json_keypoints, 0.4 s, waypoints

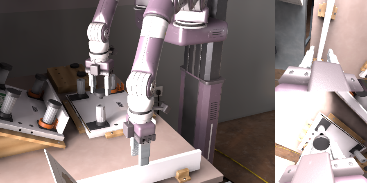R 418 158 167, -1 -1 -100, 71 -71 0, 50. L 429 540 114, 0 0 -100, 0 -100 0, 43. Base. Camera 772 1274 671, -38 -83 -40, -91 41 1
{"right": {"points": [418.8, 159.6, 286.7, 393.1, 183.2, 166.6, 442.8, 133.3, 166.8]}, "left": {"points": [428.9, 540.0, 233.8, 429.1, 508.1, 113.9, 429.4, 571.6, 113.8]}, "base": [0.0, 0.0, 0.000]}

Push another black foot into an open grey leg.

{"right": {"points": [422.6, 160.4, 267.0, 400.4, 180.4, 146.9, 443.1, 137.6, 147.1]}, "left": {"points": [428.9, 540.3, 233.5, 429.1, 508.4, 113.6, 429.4, 571.9, 113.5]}, "base": [-0.1, 0.0, 0.000]}
